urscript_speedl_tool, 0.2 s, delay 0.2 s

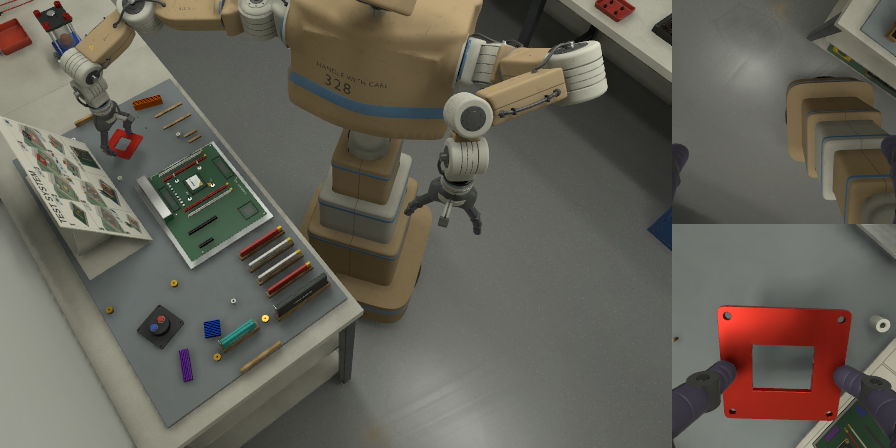R -633 1307 967, -1 100 0, -34 -1 -94, 66, tips 0 -41 146, 0 42 147. L 222 1028 553, 0 100 0, -95 0 31, 126, tips 0 75 146, 0 -74 147. Base. Camera 1388, 0 88 47, 100 0 0

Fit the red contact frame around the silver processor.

speedl(in_tool([0.206, 0.085, -0.018, 0.00, 0.04, -0.90]), a=5) # right
rq_move(152) # right
set_thumb([0.000, 0.000, 0.000]) # right
set_index([0.000, 0.000, 0.000]) # right
speedl(in_tool([0.000, 0.000, 0.000, 0.00, 0.00, 0.00]), a=5) # left
rq_move(0) # left
set_thumb([0.000, 0.000, 0.000]) # left
set_index([0.000, 0.000, 0.000]) # left
set_base([0.000, 0.000, 0.00])
